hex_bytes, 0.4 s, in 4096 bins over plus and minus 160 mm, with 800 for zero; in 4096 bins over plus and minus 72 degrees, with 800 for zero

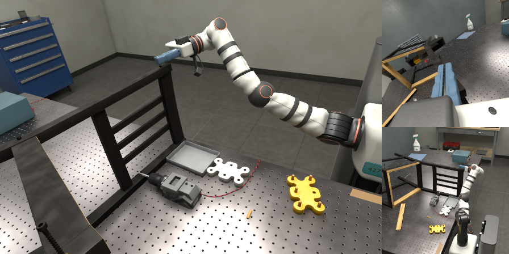R -128 275 802, -84 10 -54, -52 15 84, 3. Camera 627, -5 56 82, 100 10 0

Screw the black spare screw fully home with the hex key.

7EA80180B743802810FF7
